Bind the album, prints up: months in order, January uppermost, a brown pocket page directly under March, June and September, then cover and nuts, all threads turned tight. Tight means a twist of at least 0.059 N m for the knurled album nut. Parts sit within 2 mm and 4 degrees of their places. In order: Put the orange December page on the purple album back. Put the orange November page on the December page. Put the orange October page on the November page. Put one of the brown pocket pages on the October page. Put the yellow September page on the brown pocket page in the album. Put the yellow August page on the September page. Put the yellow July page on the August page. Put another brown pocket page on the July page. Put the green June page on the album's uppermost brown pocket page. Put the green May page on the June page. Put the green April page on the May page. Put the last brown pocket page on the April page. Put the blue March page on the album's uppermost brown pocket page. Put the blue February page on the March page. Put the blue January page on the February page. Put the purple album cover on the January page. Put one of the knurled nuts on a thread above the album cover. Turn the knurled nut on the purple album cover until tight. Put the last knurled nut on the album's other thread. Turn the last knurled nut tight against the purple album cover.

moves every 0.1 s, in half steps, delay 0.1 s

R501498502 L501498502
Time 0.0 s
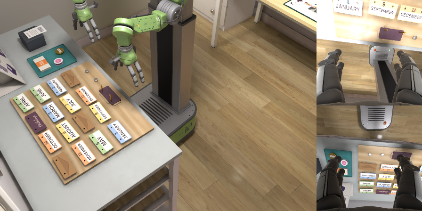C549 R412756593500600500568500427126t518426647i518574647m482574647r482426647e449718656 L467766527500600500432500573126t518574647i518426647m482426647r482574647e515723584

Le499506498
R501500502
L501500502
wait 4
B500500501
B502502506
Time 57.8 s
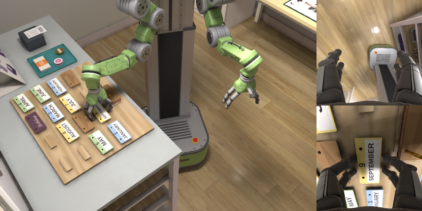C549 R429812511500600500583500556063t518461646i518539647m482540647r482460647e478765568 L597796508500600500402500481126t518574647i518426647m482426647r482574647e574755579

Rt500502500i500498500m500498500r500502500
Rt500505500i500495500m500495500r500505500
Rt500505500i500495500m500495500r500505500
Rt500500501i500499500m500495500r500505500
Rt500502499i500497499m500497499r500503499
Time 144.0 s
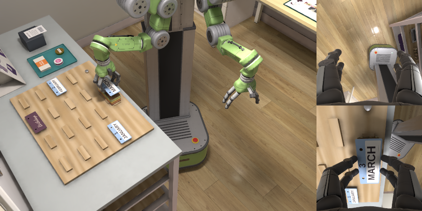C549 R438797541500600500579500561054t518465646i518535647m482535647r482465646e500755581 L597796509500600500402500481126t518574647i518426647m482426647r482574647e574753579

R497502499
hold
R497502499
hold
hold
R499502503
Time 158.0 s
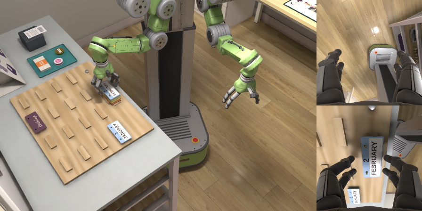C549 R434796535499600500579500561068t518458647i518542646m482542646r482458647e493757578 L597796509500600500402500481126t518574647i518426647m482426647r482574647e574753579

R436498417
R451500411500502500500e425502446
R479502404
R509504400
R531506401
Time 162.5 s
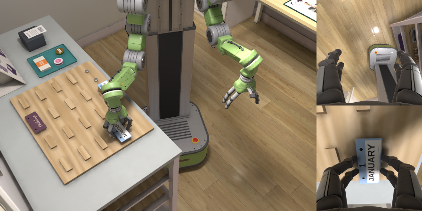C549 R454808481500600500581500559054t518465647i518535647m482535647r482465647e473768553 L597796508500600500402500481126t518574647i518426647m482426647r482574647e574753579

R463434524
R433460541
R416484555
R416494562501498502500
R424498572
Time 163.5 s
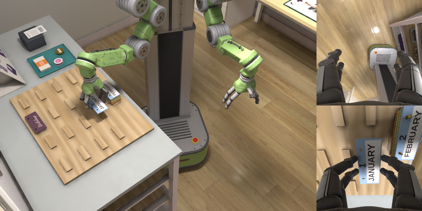C549 R426796515500600499580501560054t518465647i518535647m482535647r482465646e476758566 L597796508500600500402500481126t518574647i518426647m482426647r482574647e574753579

R520502599
R545504587e582470550 Le500502500
R556506569e577478546
R550504550502498499500e557498534
R533502529e533504521 Le499494503
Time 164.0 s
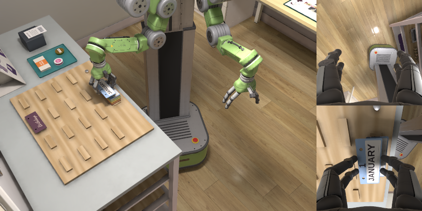C549 R436797539500600499579501561054t518465647i518535647m482535647r482465646e498755580 L597796509500600500402500481126t518574647i518426647m482426647r482574647e574754579

R513500511502500499500e512500509
R501502502e501500502
Re497500499
hold
R501500502
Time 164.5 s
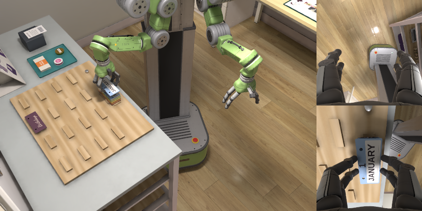C549 R438797540500600500579500561054t518465647i518535647m482535647r482465646e500755581 L597795508500600500402500481126t518574647i518426647m482426647r482574647e574752579

hold
hold
hold
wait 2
R497502499
hold
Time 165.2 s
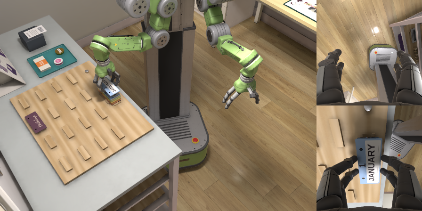C549 R438797540500600500579500561054t518465647i518535647m482535647r482465646e500755581 L597796508500600500402500481126t518574647i518426647m482426647r482574647e574752579

hold
R501500502
hold
hold
R498502501
R498504501
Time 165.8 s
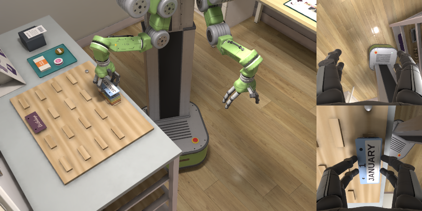C549 R438797540500600500579500561054t518465647i518535647m482535647r482465646e500755581 L597796509500600500402500481126t518574647i518426647m482426647r482574647e574752579

R498510501
R498516501
R498518501
R500518500
R500512500
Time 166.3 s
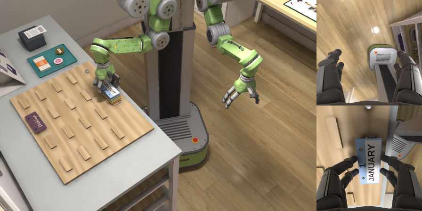C549 R438801540500600500579500561054t518465647i518535647m482535647r482465646e500757581 L597796509500600500402500481126t518574647i518426647m482426647r482574647e574752579

hold
R499500503
hold
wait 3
Rt500501500i500498500m500498500r500501500
Rt500499500i500499500m500499500r500501500
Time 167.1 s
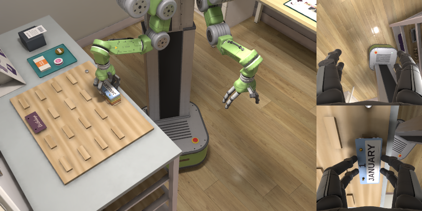C549 R438802540500600500579500561054t518465647i518535647m482535647r482465646e500758581 L597796509500600500402500481126t518574647i518426647m482426647r482574647e574752579

Ri500501500m500501500r500499500
Rt500498500i500502500m500502500r500498500
Rt500498500i500503500m500503500r500497500
Rt500497500i500504500m500504500r500497500
Rt500494500i500505500m500505500r500495500
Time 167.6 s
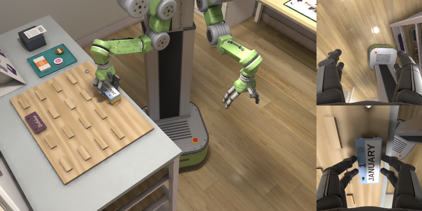C549 R438802540500600500579500561058t518463647i518537647m482537647r482463647e500758581 L597796509500600500402500481126t518574647i518426647m482426647r482574647e574752579

hold
Ri500503500m500503500
Rr500498500
hold
hold
R500488500
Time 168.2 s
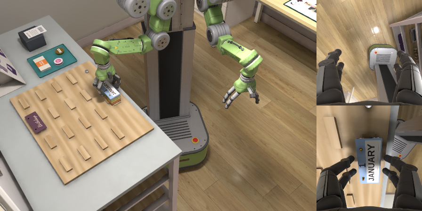C549 R438802540500600500579500561069t518458647i518542647m482542647r482458647e500758581 L597796509500600500402500481126t518574647i518426647m482426647r482574647e574752579

R497468499e490496494
R475464489e470500480
R442478471
R415492457
R406500453
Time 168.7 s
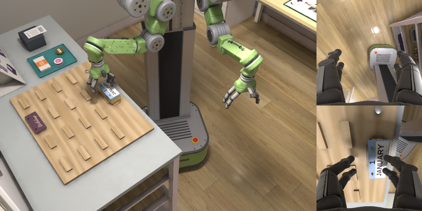C549 R429796536500600500579500561069t518458647i518542647m482542647r482458647e493757576 L597796509500600500402500481126t518574647i518426647m482426647r482574647e574752579

R406502453e416496447 Le500502500
R409506453
R409508453
R407510454
R407510454
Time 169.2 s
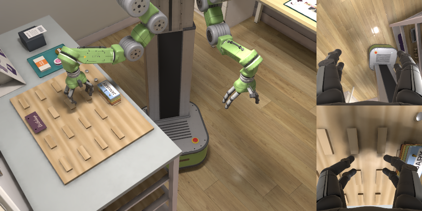C549 R404798523501600501579499561069t518458647i518542647m482542647r482458647e469757561 L597796508500600500402500481126t518574647i518426647m482426647r482574647e574752579

R408510452
R408510452
R407512454499498503500e421480455 Le500502500
R409512453
R409510453498500504500
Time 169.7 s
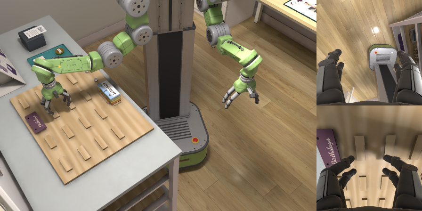C549 R378801510501600501579498562069t518458647i518542647m482542647r482458647e445754548 L597795508500600500402500481126t518574647i518426647m482426647r482574647e574753579

R410510455
R410512455
R424514461
R447518473
R471516486
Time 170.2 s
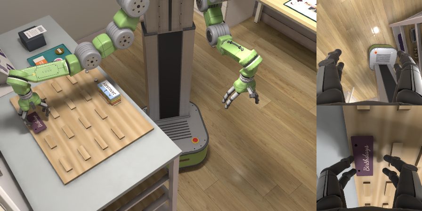C549 R356805498501600501579498562069t518457647i518542647m482542647r482458647e424745536 L596795508500600500402500481126t518574647i518426647m482426647r482574647e574753579

R491506496
R500500500
hold
hold
hold
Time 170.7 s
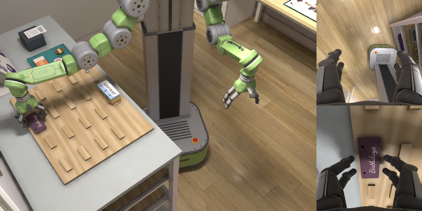C549 R353807497500600500579500561069t518457647i518542647m482542647r482458647e420743534 L597796508500600500402500481126t518574647i518426647m482426647r482574647e574753579

hold
hold
hold
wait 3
R502496503
hold
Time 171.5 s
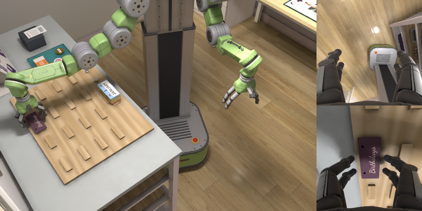C549 R353807497500600500579500561069t518457647i518542647m482542647r482458647e420743534 L597795508500600500402500481126t518574647i518426647m482426647r482574647e574753579

hold
hold
R502510503e500516500
R503520505e500520500
R502520503e500510500
R501512502
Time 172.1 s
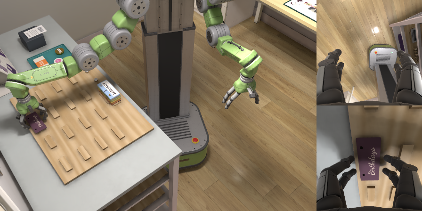C549 R353810497500600500579500561069t518457647i518542647m482542647r482458647e421746535 L597795508500600500402500481126t518574647i518426647m482426647r482574647e574753579

hold
hold
hold
Rt500505500i500495500m500495500r500506500
Rt500511500i500489500m500489500r500511500
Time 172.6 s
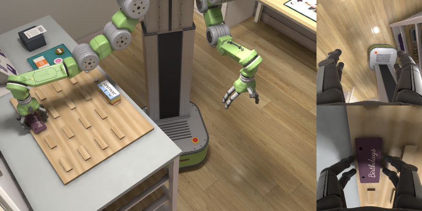C549 R353811497500600500579500561069t518458647i518542647m482542647r482458647e421746535 L597795508500600500402500481126t518574647i518426647m482426647r482574647e574753579

Rt500502500i500497500m500497500r500503500
Rt500502499i500496499m500496499r500503499
Rt500502500r500502500
Rt500505500i500496500m500496500r500504500
Rt500504500i500497500m500497500
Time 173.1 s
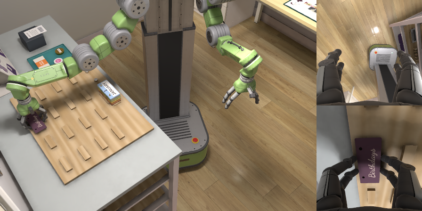C549 R353811497500600500579500561055t518464647i518535646m482535646r482465646e421746535 L597795508500600500402500481126t518574647i518426647m482426647r482574647e574753579

hold
R501490502
R501472502
R510448506
R524428514
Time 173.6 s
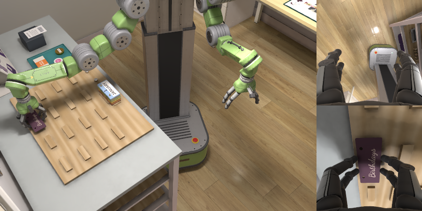C549 R353807497500600500579500561053t518466647i518535647m482535647r482466647e421745535 L596795508500600500402500481126t518574647i518426647m482426647r482574647e574753579

R548436528
R577462541
R596486551
R603498554
R603500554
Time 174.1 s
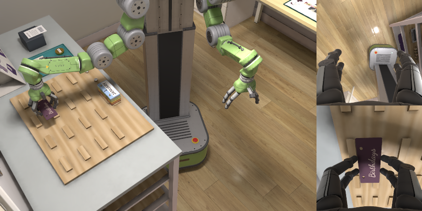C549 R374796508499600499579502561053t518466647i518535647m482535647r482466647e440752545 L597795508500600500402500481126t518574647i518426647m482426647r482574647e574753579

R602502552
R600502553
R600502553
R602500552
R602502552
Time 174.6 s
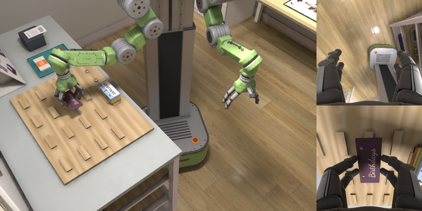C549 R398797520499600499579502561053t518466647i518535647m482535647r482466647e460757556 L597795508500600500402500481126t518574647i518426647m482426647r482574647e574753579

R602502552
R600502553
R600502553501502497500
R599504552
R586502545
